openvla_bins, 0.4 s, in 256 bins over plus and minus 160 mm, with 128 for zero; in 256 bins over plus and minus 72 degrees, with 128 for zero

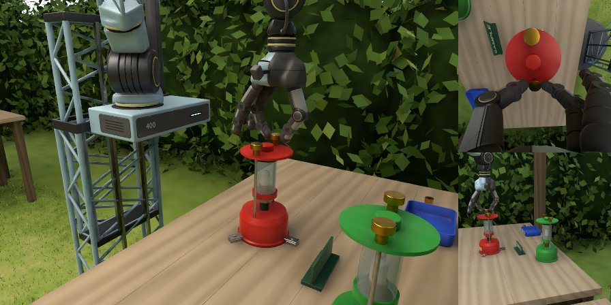R 109 -49 738, -1 95 31, -75 -21 63, 25, tips 0 -25 175, 30 94 177, 0 23 178, -30 94 176. Camera 426, 0 -95 -31

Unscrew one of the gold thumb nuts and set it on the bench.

129 127 128 128 133 130 59 128 125 128 128 150 114 128 131 128 128 149 116
